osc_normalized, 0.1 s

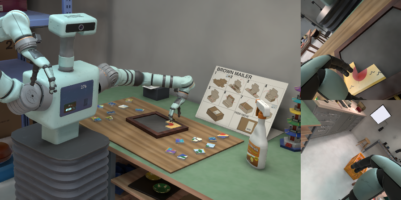R 363 -391 505, 0 0 -100, 100 0 0, 81, tips 13 -10 103, 18 89 104, 3 90 105. L 185 640 65, 2 11 -99, 2 99 11, 61, tips 13 -3 104, 18 -76 105, 4 -76 105. Base. Camera 1323 -1141 874, -56 76 -32, 79 61 5

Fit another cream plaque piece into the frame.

[0.000, 0.000, 0.000, 0.000, 0.000, 0.000, -1.00, 0.000, 0.000, 0.000, 0.000, 0.000, 0.000, 0.000, 0.000, 0.000, 0.038, 0.007, 0.003, -0.008, 0.002, 0.123, -0.51, 0.000, 0.000, 0.000, 0.000, 0.000, 0.000, 0.000, 0.000, 0.000, 0.000, 0.000, 0.000]
